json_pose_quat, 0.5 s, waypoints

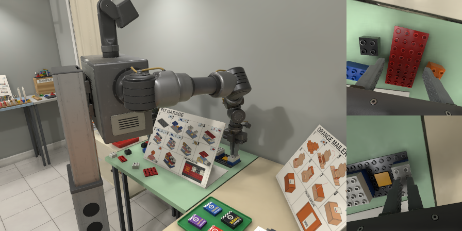R 594 -86 62, 0 0 -100, 28 -96 0, 12. L 330 335 44, 0 0 -100, 96 27 0, 70. Base. Camera -149 -932 652, 41 85 -33, 89 -45 -4
{"right": {"position": [0.594, -0.086, 0.062], "rotation": [0.002, 0.990, 0.139, 0.000], "gripper": 0.012}, "left": {"position": [0.330, 0.335, 0.044], "rotation": [0.001, -0.604, -0.797, 0.000], "gripper": 0.070}, "base": [0.000, 0.000, 0.000]}

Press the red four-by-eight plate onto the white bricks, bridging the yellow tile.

{"right": {"position": [0.585, -0.095, 0.166], "gripper": 0.042}, "left": {"position": [0.330, 0.335, 0.014], "rotation": [0.001, -0.601, -0.800, 0.000]}}
